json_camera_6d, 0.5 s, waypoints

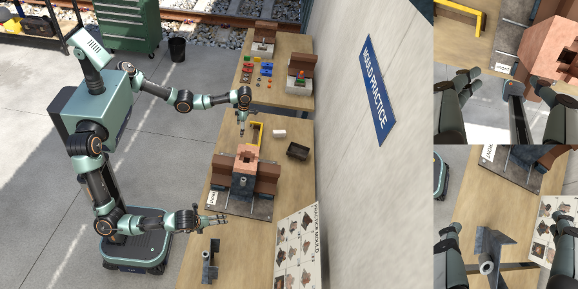R -36 361 1344, 36 31 88, 90 -36 -24, 126, tips 0 -82 141, 12 81 143, -12 81 142. L 136 -91 1681, -3 68 73, 2 73 -68, 80, tips 0 49 146, 12 -48 147, -12 -48 147. Base. Camera 1469, 2 -68 -73
{"right": {"position": [-0.036, 0.361, 1.344], "rotation": [-0.243, -0.879, 0.411, 0.900, -0.363, -0.242], "gripper": 0.126, "thumb": [0.000, -0.082, 0.141], "index": [0.012, 0.081, 0.143], "middle": [-0.012, 0.081, 0.142]}, "left": {"position": [0.136, -0.091, 1.681], "rotation": [1.000, 0.006, 0.031, 0.017, 0.730, -0.683], "gripper": 0.080, "thumb": [0.000, 0.049, 0.146], "index": [0.012, -0.048, 0.147], "middle": [-0.012, -0.048, 0.147]}, "base": [0.000, 0.000, 0.000]}

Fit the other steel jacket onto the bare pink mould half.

{"right": {"position": [-0.057, 0.396, 1.315], "rotation": [-0.583, -0.488, 0.650, 0.725, -0.673, 0.144], "gripper": 0.126, "thumb": [0.000, -0.084, 0.140], "index": [0.012, 0.083, 0.141], "middle": [-0.012, 0.083, 0.141]}, "left": {"position": [0.135, -0.091, 1.681], "rotation": [0.999, 0.006, 0.031, 0.017, 0.730, -0.683], "gripper": 0.081, "thumb": [0.000, 0.049, 0.146], "index": [0.012, -0.049, 0.147], "middle": [-0.012, -0.048, 0.147]}, "base": [0.000, 0.000, 0.000]}
